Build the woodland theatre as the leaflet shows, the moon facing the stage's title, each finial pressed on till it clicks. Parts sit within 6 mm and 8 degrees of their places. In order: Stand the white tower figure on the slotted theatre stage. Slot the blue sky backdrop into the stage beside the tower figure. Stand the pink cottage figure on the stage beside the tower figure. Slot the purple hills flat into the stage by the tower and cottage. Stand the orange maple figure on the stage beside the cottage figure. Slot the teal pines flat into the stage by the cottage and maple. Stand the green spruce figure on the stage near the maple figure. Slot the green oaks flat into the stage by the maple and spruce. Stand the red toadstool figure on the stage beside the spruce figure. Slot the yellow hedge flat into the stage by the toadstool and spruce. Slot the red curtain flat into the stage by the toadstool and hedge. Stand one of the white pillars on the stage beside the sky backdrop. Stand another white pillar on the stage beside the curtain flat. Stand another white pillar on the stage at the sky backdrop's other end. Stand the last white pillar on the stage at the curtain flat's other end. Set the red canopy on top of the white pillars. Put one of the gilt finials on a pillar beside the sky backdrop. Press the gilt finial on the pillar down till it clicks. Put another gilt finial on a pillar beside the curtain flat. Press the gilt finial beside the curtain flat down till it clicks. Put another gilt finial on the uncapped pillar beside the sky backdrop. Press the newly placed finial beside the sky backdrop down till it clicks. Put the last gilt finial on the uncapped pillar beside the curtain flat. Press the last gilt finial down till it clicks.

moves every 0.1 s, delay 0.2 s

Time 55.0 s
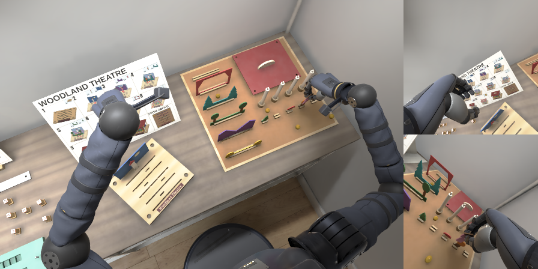C571 R593731369497600508451491587000t515539624i523552625m507553625r490542556l478541551e644717282 L450675326500600500557500418030t515476624i521431626m504431625r488430622l473428609e428666245

R457506471500497500500e500499501
R457506471499497501500e500495506
R457506472499497501500
R456506473500497500500
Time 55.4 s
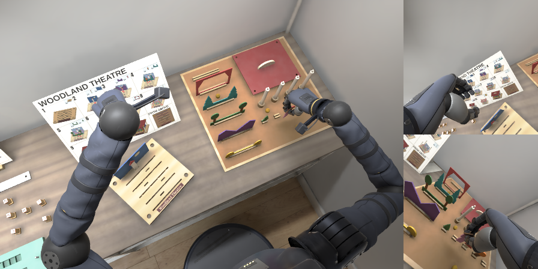C571 R574734356497600508447492584000t515539624i523552625m507553625r490542556l478541551e644719282 L450675326500600500557500418030t515476624i521431626m504431625r488430622l473428609e428666245

R454505474500497500500
R454505475500497500500
R454505476500497500500e481494532
R454505477500497501500e468517528
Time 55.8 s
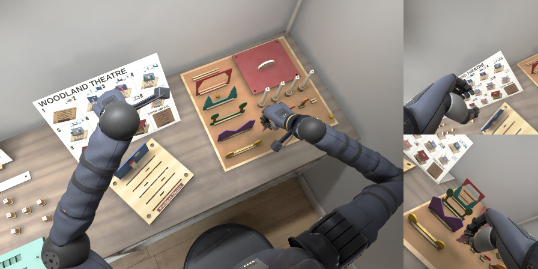C571 R552737342497600508443492582000t515539624i523552625m507553625r490542556l478541551e641712293 L450675326500600500557500418030t515476624i521431626m504431625r488430622l473428609e428666245

R453506478499497501500
R452506479499497500500
R451505480500497500500
R450505481500496500500
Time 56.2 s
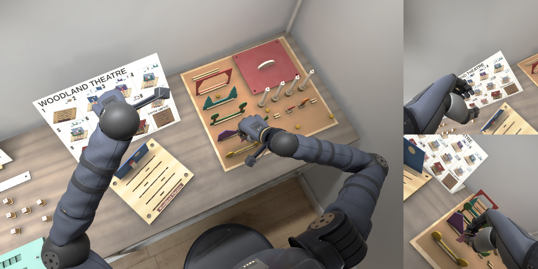C571 R532739333497600507440493579000t515539624i523552625m507553625r490542556l478541551e623723304 L450675326500600500557500418030t515476624i521431626m504431625r488430622l473428609e428666245

R451505482500496500500
R451505484500496500500
R451505485500497500500
R451505485500497500500t501512495i499494498r500501500
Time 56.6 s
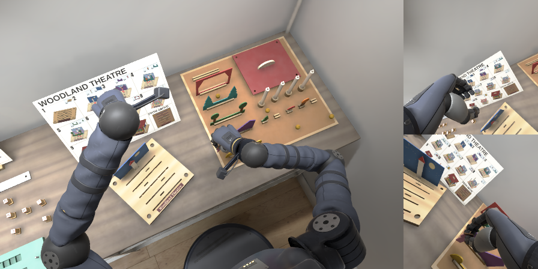C571 R510742325497600507435493576000t515539624i523552625m507553625r490542556l478541551e598734309 L450675326500600500557500418030t515476624i521431626m504431625r488430622l473428609e428666245

R450505484500496500500
R450505485500496500500
R451505485500497500500
R451505485500497500500
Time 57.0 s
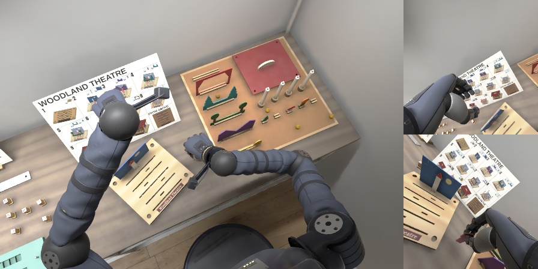C571 R490744319497600507432493573000t515539623i524552625m507553625r490543556l478541551e580737310 L450675326500600500557500418030t515476624i521431626m504431625r488430622l473428609e428666245

R450505485500497500500
R451505485500497500500e459494493
R453505486500497501500
R459505490500497501500
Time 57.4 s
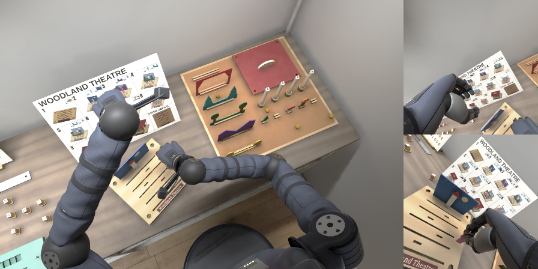C571 R466746311498600506428494569000t515539623i524552625m507553625r490543556l478541551e555737306 L450675326500600500557500418030t515476624i521431626m504431625r488430622l473428609e428666245

R468505495
R479505501500499501500
R488504505
R495503505
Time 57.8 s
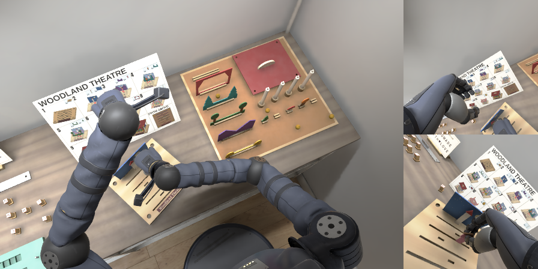C571 R452748308498600506426494567000t515539623i524552625m507553625r490543556l478541551e545735303 L450675326500600500557500418030t515476624i521431626m504431625r488430622l473428609e428666245

hold
hold
hold
hold
hold
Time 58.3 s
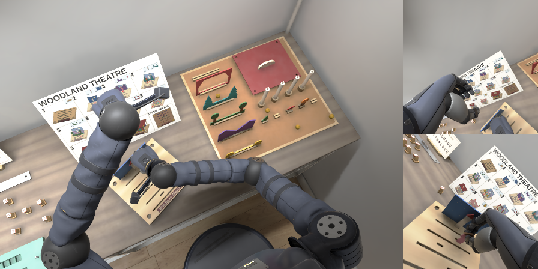C571 R450749310497600506426493567000t515539623i524552625m507553625r490543556l478541551e543734302 L450675326500600500557500418030t515476624i521431626m504431625r488430622l473428609e428666245

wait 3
R499500500501500500500
R499501500501500501500
R499501500501501502500
R499502501502501502500
R499501500502501502500
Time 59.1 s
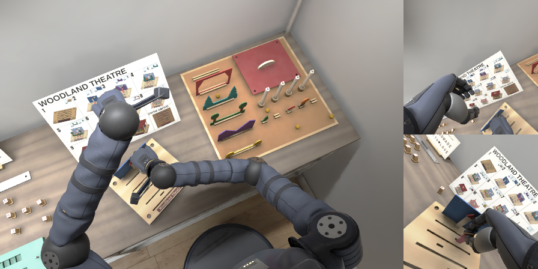C571 R449750310496600507426492567000t515539623i524552625m507553625r490543556l478541551e544734302 L450675326500600500557500418030t515476624i521431626m504431625r488430622l473428609e428666245

R500501500501501502500
R500502501
hold
R500502501
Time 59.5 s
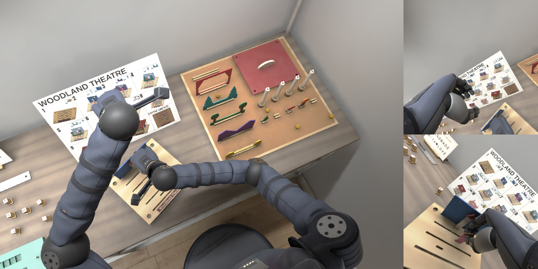C571 R449750310493599509428489568000t515539623i524552625m507553625r490543556l478541551e544735302 L450675326500600500557500418030t515476624i521431626m504431625r488430622l473428609e428666245

R500502501
R500502501
R500501501
R500502500t502512496m499494497
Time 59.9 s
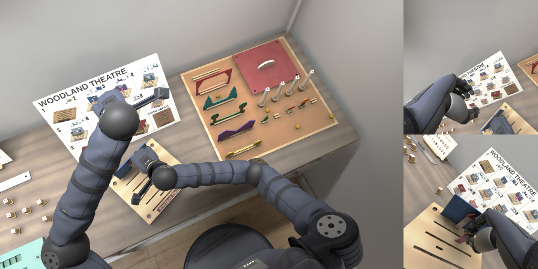C571 R449751311493599509428489568000t515539623i524552625m507553625r490543556l478541551e545736302 L450675326500600500557500418030t515476624i521431626m504431625r488430622l473428609e428666245

hold
R500502499
R500502499
hold
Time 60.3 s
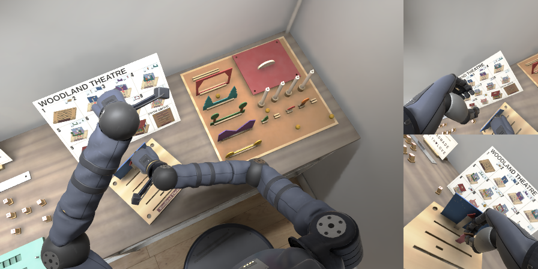C571 R449752311493599509428489568000t515539623i524552625m506553625r490543556l478541551e545736302 L450675326500600500557500418030t515476624i521431626m504431625r488430622l473428609e428666245

hold
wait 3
R500501500
R500503500
R501504500
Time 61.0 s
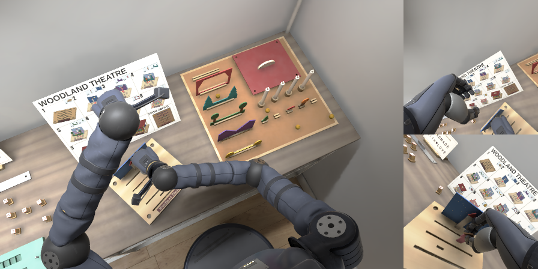C571 R449752311493599509428489568000t515539623i524552625m506553625r490543556l478541551e545736301 L450675326500600500557500418030t515476624i521431626m504431625r488430622l473428609e428666245

R501503500t501509497i499496498m500496498
R500501500t500503499i500499499m500499499
Rt500499500i500501500m500501500
Rt500498500i500502500m500502500
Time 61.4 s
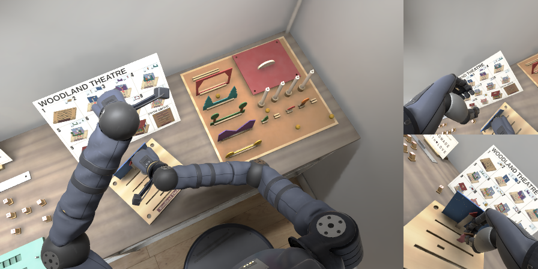C571 R449754311493599509428489568000t515538624i524552625m506553625r490543556l478541551e545736301 L450675326500600500557500418030t515476624i521431626m504431625r488430622l473428609e428666245

Rt500497500i500503500m500503500
Rt500496500i500504500m500504500
Rt500497500i500504500m500504500
Rt500499500i500505500m500504500r500500503l500499501
Rr500499504l501498505
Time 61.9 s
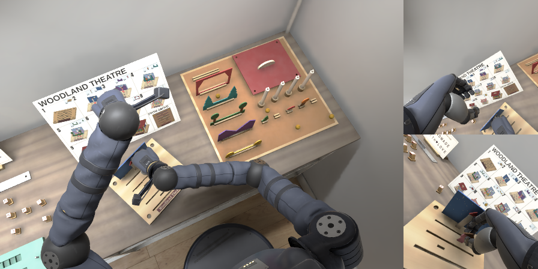C571 R449754311493599509428489568005t515535624i524555625m506556625r490543556l478541551e545736301 L450675326500600500557500418030t515476624i521431626m504431625r488430622l473428609e428666245

R501500499t500500501m500502501r500498507l500499504
R502500499l501499506
Ri499500500r500500503
Rr500500502l501499504
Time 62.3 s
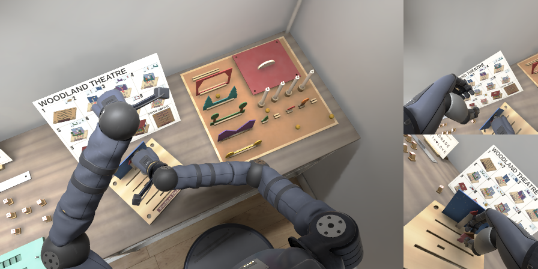C571 R449754311493599509428489568010t515534624i524560625m506560625r490542560l478540554e545737301 L450675326500600500557500418030t515476624i521431626m504431625r488430622l473428609e428666245

Rr500500502l500500502
Rl500500502
hold
Rr500499501
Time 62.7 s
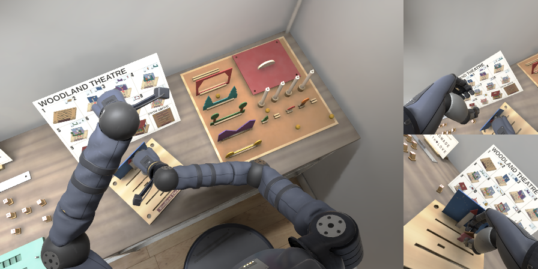C571 R449754311493599509428489568011t515534625i523560625m506560626r490541565l478539559e546737301 L450675326500600500557500418030t515476624i521431626m504431625r488430622l473428609e428666245

R500496499
R500490499
R500483500
R500477500
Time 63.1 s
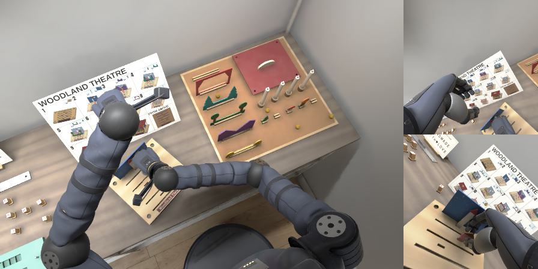C571 R449753310493599509428489568011t515534625i523560625m506560626r490540566l478539560e545737301 L450675326500600500557500418030t515476624i521431626m504431625r488430622l473428609e428666245

R502472501t500497500i500503501m500502500e494488508
R506468502499500501500e496488510
R518475508498502503500i500502500e511495512
R536488515495504506500e534504515
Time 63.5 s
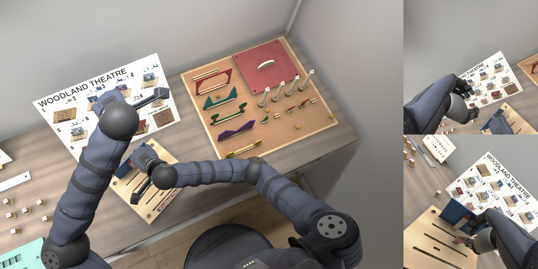C571 R449744311493599509428488568012t515533625i523560625m506561626r490540566l478539560e543733303 L450675326500600500557500418030t515476624i521431626m504431625r488430622l473428609e428666245

R547497520494505508500e550511513
R551500522493505508500
R550500521493504508500
R548500520494504508500
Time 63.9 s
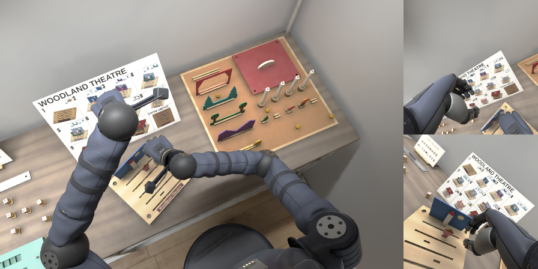C571 R465737317483599503433486573016t515531625i523562625m506562626r490540566l478539560e561735309 L450675326500600500557500418030t515476624i521431626m504431625r488430622l473428609e428666245

R548500520494505508500
R549501521493505508500
R550501521493505508500
R550500521494505508500e560494488
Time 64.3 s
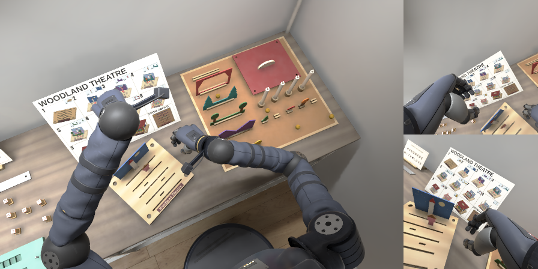C571 R484737325472596496439486578016t515531625i523562625m506562626r490540566l478539560e580739308 L450675326500600500557500418030t515476624i521431626m504431625r488430622l473428609e428666245

R549500521494505509500
R548500521494505509500
R548501520494505508500
R549501520493505508500
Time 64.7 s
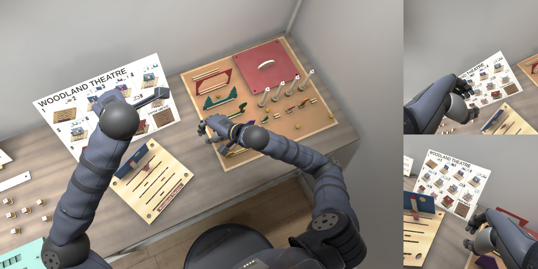C571 R505737335459591489447486584016t515531625i523562625m506562626r490540566l478539560e606737303 L450675326500600500557500418030t515476624i521431626m504431625r488430622l473428609e428666245

R549501521493505508500
R549501521494505508500e533490472
R549501521494505508500e524496472
R549501521494505508500e518499474
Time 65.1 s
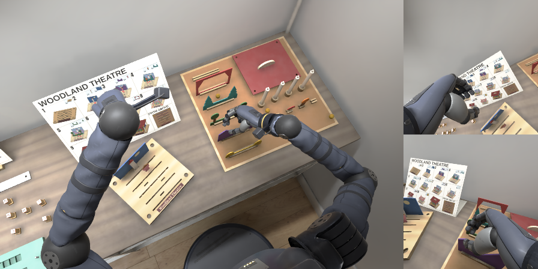C571 R529737345446582483456489589016t515531625i523562625m506562626r490540566l478539560e631729289 L450675326500600500557500418030t515476624i521431626m504431625r488430622l473428609e428666245

R546504519494505508500e511503477
R540509516495504507500
R528513512496503505500
R513515506
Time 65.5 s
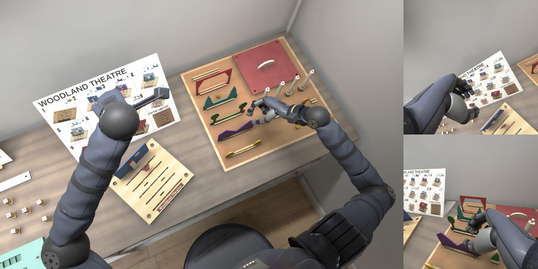C571 R549738353435573481464492593016t515531625i523562625m506562626r490540566l478539560e637730279 L450675326500600500557500418030t515476624i521431626m504431625r488430622l473428609e428666245

R503511501
R500505500
hold
hold
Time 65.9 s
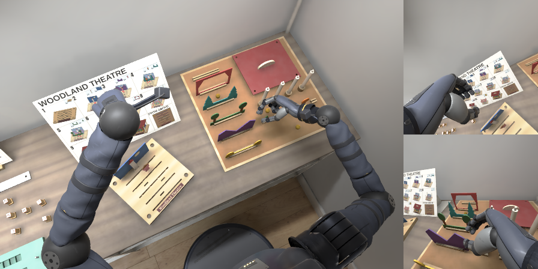C571 R555743356432570480466494594016t515531625i523562625m506562626r490540566l478539560e636732277 L450675326500600500557500418030t515476624i521431626m504431625r488430622l473428609e428666245

hold
hold
hold
R495505499
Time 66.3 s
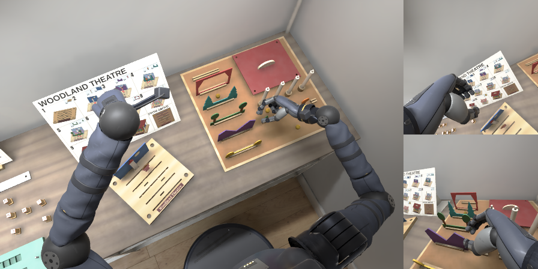C571 R555743356432571480466494594016t515531625i523562625m506562626r490540566l478539560e636732277 L450675326500600500557500418030t515476624i521431626m504431625r488430622l473428609e428666245

R491510498
R487514497499500500500
R486515496
R487514496
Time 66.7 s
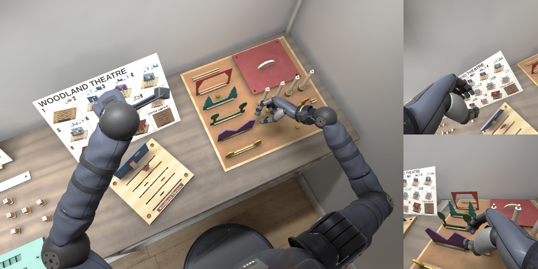C571 R552746355432571480466494594016t515531625i523562625m506562626r490540566l478539560e635734277 L450675326500600500557500418030t515476624i521431626m504431625r488430622l473428609e428666245

R490510497
R495505498
hold
hold
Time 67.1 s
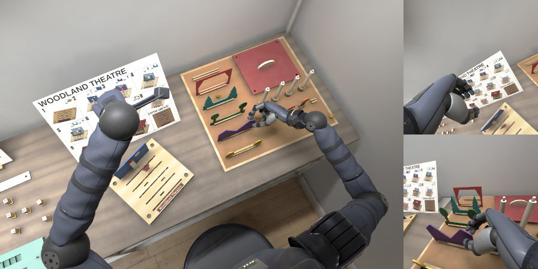C571 R547751354432570479466495594016t515531625i523562625m506562626r490540566l478539560e633736276 L450675326500600500557500418030t515476624i521431626m504431625r488430622l473428609e428666245

Rt500506500i500496500m500495500
Rm500494500
Rt500506500i500495500
Rt500506500i500495500m500494500
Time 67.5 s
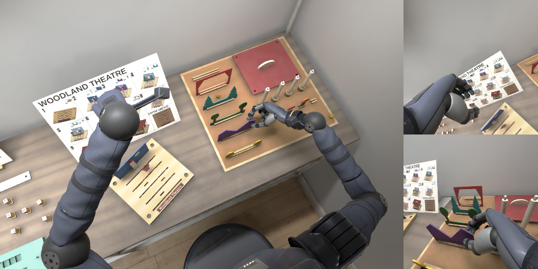C571 R547751354432570479466494594010t515535625i523560625m506559626r490540566l478539560e633736276 L450675326500600500557500418030t515476624i521431626m504431625r488430622l473428609e428666245

Rt500505500i500495500m500494500
Rt500506500i500495500m500494500
Rt500502499i500495500m500499499
Rt501510496i499497498m499496497r500500499l501500499
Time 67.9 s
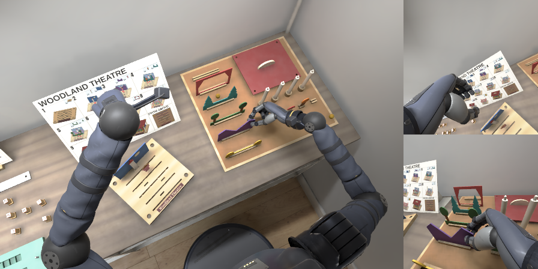C571 R547751354432571479466494594000t515539625i524555626m507554627r490540566l478539560e633736276 L450675326500600500557500418030t515476624i521431626m504431625r488430622l473428609e428666245

R499499500t502517493i499494497m499492495r500500497l501500497
R499495500t503523491i498493496m499489495
R500490500r500500497
R501487500t502520492i498491496m499490495r500500497l501500497
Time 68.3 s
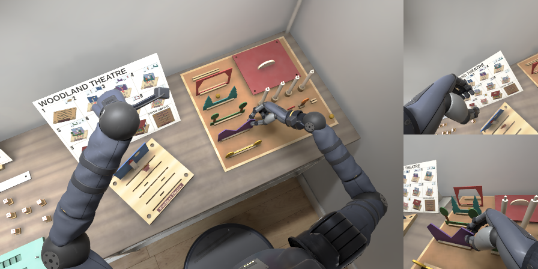C571 R547750354432571479466495594000t515541624i524554625m506553625r490540564l479539558e633736277 L450675326500600500557500418030t515476624i521431626m504431625r488430622l473428609e428666245

R500488500
R500493500r500500497
R500497500r500501497l500500498
hold
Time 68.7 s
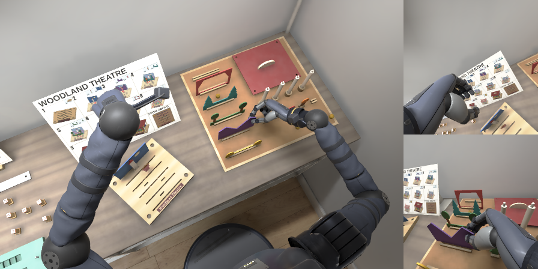C571 R547746354432571480466494594000t515541624i524554625m506553626r490540561l479539555e634734278 L450675326500600500557500418030t515476624i521431626m504431625r488430622l473428609e428666245

Rr500501497l500500498
R500499499
R499494499
R496488499500499500500r500501499l500501499
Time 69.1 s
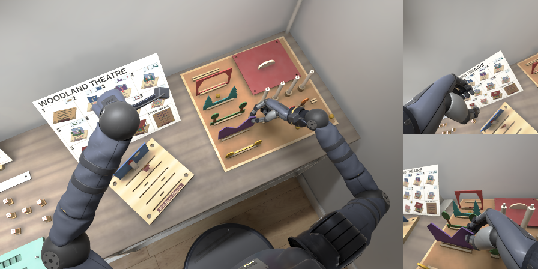C571 R547746354432571479466494594000t515541624i524554625m505553626r490541558l479539553e634734278 L450675326500600500557500418030t515476624i521431626m504431625r488430622l473428609e428666245

R485483496500498500500
R473481491500496500500
R462483488500494501500r499501499l500501499
R455487486500494501500
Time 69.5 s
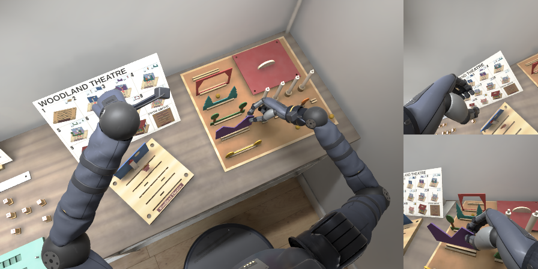C571 R542740352433571478464495593000t515541624i524554625m505553626r490542557l478540552e634733281 L450675326500600500557500418030t515476624i521431626m504431625r488430622l473428609e428666245

R452489485500494501500
R452490484500493502500
R452490484500493502500
R452489485500494501500
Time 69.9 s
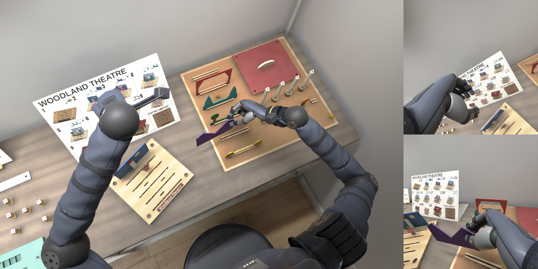C571 R520734345434569470454494588000t515541624i524554625m505553626r490542556l478541551e624733294 L450675326500600500557500418030t515476624i521431626m504431625r488430622l473428609e428666245

R452489485500494501500
R452490485500493501500
R452490485500493502500
R452489485500494502500
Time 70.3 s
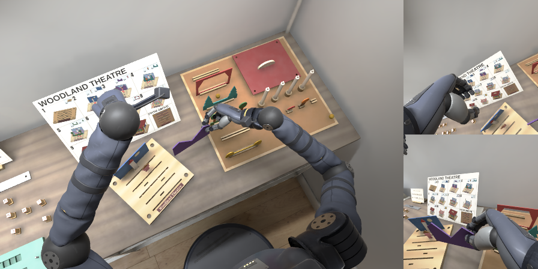C571 R502730339436569465446493584000t515541624i524554625m505553626r490542556l478541551e612736301 L450675326500600500557500418030t515476624i521431626m504431625r488430622l473428609e428666245

R453489484500494501500
R453490484500493501500
R452490485500493501500
R453490485500494501500
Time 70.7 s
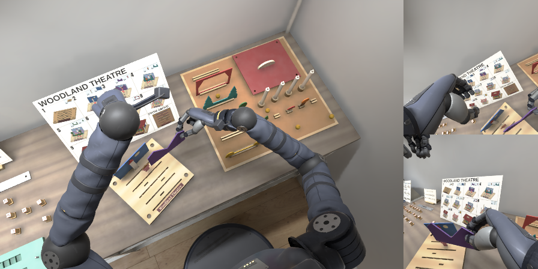C571 R481725331439567458438493578000t515541624i524554625m505553626r490542556l478541551e592738308 L450675326500600500557500418030t515476624i521431626m504431625r488430622l473428609e428666245

R456490486500495502500
R461491487500495502500
R472493491500496501500
R484496495
